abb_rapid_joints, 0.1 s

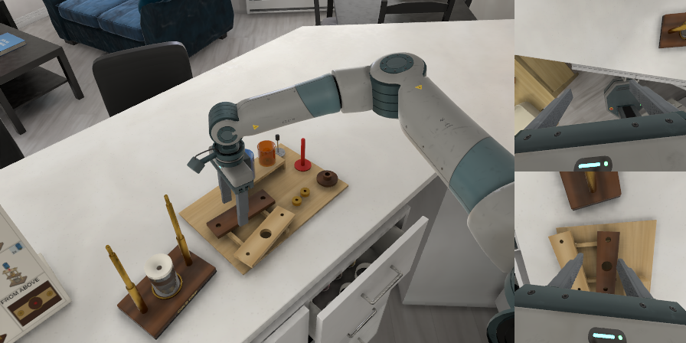R joints 93 49 -103 89 -87 76 -24, 662 -347 84, 2 5 -100, 89 -46 0, 76. L joints 109 46 -96 103 105 -94 57, 590 259 276, 0 0 -100, 0 -100 0, 128. Torso joints 799. Base. Camera 230 130 829, 43 -58 -70, -84 -54 -7
T_ROB_R: MoveAbsJ [92.9,49.1,-103.0,88.8,-86.7,76.4,-23.8], vmax, fine, tool0;
T_ROB_R: g_MoveTo 76.0;
T_ROB_L: MoveAbsJ [109.3,45.7,-96.2,103.0,104.6,-94.4,57.2], vmax, fine, tool0;
T_ROB_L: g_MoveTo 128.0;
Set_torso [798.8];
Set_base [0.0,0.0,0.0];

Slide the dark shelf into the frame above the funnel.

T_ROB_R: MoveAbsJ [92.0,48.6,-104.5,84.2,-87.3,77.1,-33.8], vmax, fine, tool0;
Set_base [0.2,0.1,0.0];
